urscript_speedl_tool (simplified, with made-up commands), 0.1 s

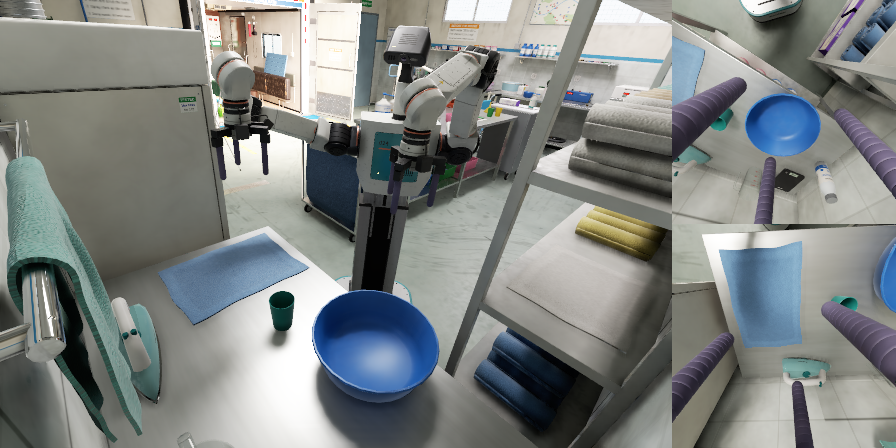R -246 341 857, 0 100 0, 100 0 -8, 116. L 200 363 753, 0 100 0, 100 0 -8, 116. Camera 1591, 3 51 86, 100 -6 0

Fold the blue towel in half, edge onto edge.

right: speedl(in_tool([0.004, 0.002, 0.002, 0.00, 0.00, 0.00]), a=5)
right: rq_move(0)
left: speedl(in_tool([0.000, 0.001, 0.000, 0.00, 0.00, 0.00]), a=5)
left: rq_move(0)
